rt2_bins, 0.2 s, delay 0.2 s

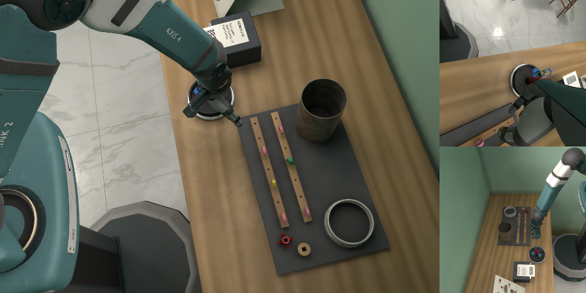R 467 198 117, 39 -47 -79, -31 74 -59, 17, tips 15 25 124, 15 69 125, 6 43 74. Base. Camera 418 -187 945, 1 36 -93, 97 -22 -8

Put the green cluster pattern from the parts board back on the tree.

0 133 123 128 134 128 98 210 128 128 128 128 128 128 128 128 128 128 128 128
